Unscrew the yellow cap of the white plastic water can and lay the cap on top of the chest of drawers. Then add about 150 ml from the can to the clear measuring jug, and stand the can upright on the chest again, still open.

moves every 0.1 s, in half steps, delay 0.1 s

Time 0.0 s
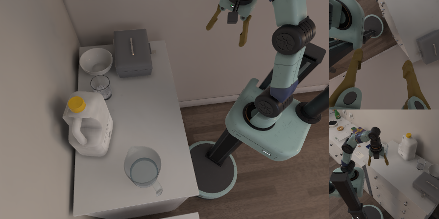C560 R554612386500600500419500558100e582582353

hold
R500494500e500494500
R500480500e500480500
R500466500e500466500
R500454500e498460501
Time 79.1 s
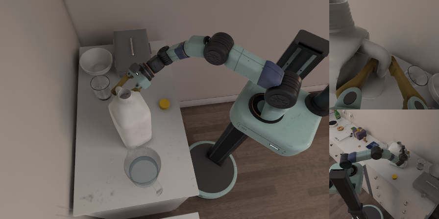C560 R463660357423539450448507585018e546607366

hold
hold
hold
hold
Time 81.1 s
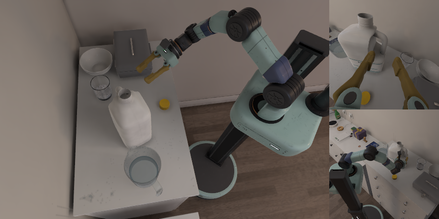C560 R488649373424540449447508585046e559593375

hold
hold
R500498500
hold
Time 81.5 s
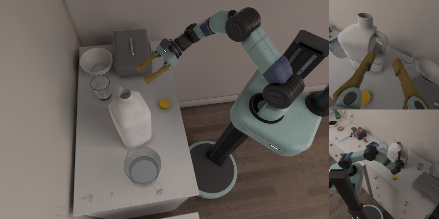C560 R488649373424540448447508584046e559593375

hold
hold
hold
hold
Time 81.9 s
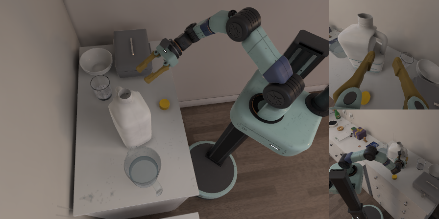C560 R488649373424540448447508584046e559593375

hold
hold
hold
hold
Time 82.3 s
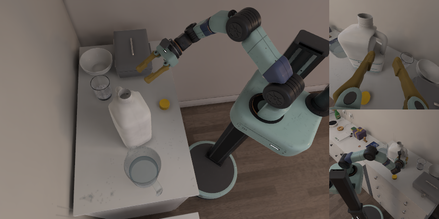C560 R488649373424540449447508584046e559593375

hold
hold
hold
hold
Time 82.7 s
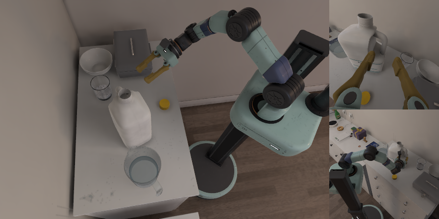C560 R488649373424540449447508584046e559593375

done
